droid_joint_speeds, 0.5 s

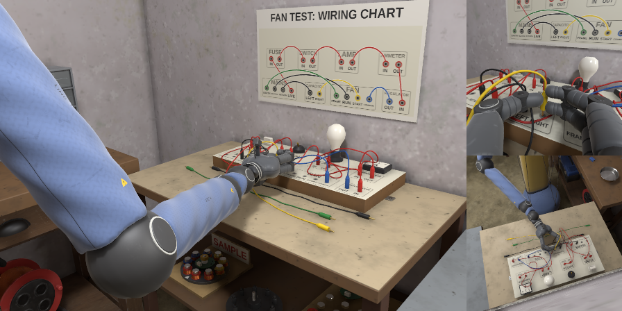R joints 11 30 -31 86 15 -4 121, 936 -279 82, 98 17 -7, 17 -98 3, 2, tips 0 -13 159, 15 11 160, -15 12 161. Torso joints 920. Base. Camera -93 -909 496, 75 58 -32, 60 -80 -4

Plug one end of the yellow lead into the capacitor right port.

[0.01, -0.02, 0.00, -0.03, 0.00, 0.02, 0.00, 1.00, 0.000, 0.000, 0.000, 0.000, 0.000, 0.000, 0.000, 0.000, 0.000, 0.000, 0.000, 0.000, 0.000]
